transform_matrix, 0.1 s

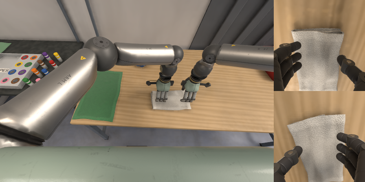R 491 -307 887, 0 0 -100, -100 5 0, 67, tips 0 -43 145, 23 42 147, 0 42 147, -23 42 147. L 495 -149 886, 0 0 -100, 100 -6 0, 70, tips 0 45 145, 23 -43 147, 0 -43 147, -23 -43 147. Base. Head 0 57. Camera 125 -3 1498, 54 0 -84, 0 -100 0
right matrix: -0.050 -0.999 -0.004 0.491 -0.999 0.050 0.002 -0.307 -0.002 0.004 -1.000 0.887; gripper: 0.067; thumb: 0.000 -0.043 0.145; index: 0.023 0.042 0.147; middle: 0.000 0.042 0.147; ring: -0.023 0.042 0.147
left matrix: 0.056 0.998 -0.002 0.495 0.998 -0.056 -0.001 -0.149 -0.002 -0.002 -1.000 0.886; gripper: 0.070; thumb: 0.000 0.045 0.145; index: 0.023 -0.043 0.147; middle: 0.000 -0.043 0.147; ring: -0.023 -0.043 0.147
base: 0.000 0.000 0.000
head: 0.000 1.000

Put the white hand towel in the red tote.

right matrix: -0.049 -0.999 -0.005 0.492 -0.999 0.049 0.003 -0.306 -0.003 0.005 -1.000 0.890; gripper: 0.069; thumb: 0.000 -0.044 0.145
left matrix: 0.056 0.998 -0.004 0.494 0.998 -0.056 -0.001 -0.150 -0.001 -0.004 -1.000 0.889; gripper: 0.073; thumb: 0.000 0.047 0.145; index: 0.023 -0.045 0.147; middle: 0.000 -0.044 0.146; ring: -0.023 -0.045 0.147
